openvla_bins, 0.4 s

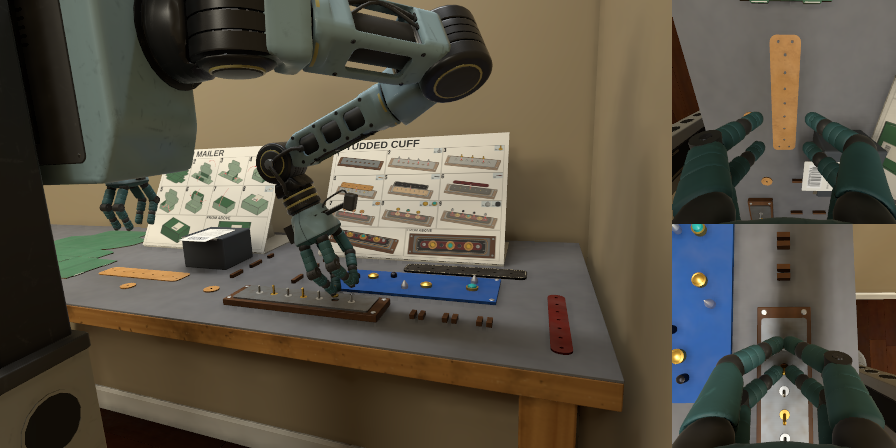R 10 95 747, 44 90 1, -40 21 -89, 0, tips 19 -7 130, 19 6 130, -19 8 131, -19 -9 131. L -451 -6 1006, 7 98 20, 40 -21 89, 43, tips 19 29 131, 19 -29 131, -19 -29 131, -19 30 131. Base. Camera 293, -6 -98 -20

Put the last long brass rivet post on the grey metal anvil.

129 133 129 128 128 128 0 128 128 128 128 128 128 128 128 128 128 128 128 128 128 128 128 128 128 98 128 128 128 128 128 128 128 128 128 128 128 128 128 128 128
